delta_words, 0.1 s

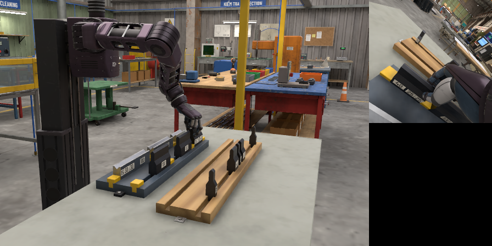R 38 327 1277, 0 100 0, 91 0 -41, 8, tips 13 28 104, 20 48 105, 5 49 105, -9 36 47, -18 35 43. Base. Camera 404, 0 22 98, 100 -2 0

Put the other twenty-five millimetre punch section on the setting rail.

R left 1 near 1 tipaway 0 open 2t500498500i500502500m500502500r500499501l500500500 B500500500
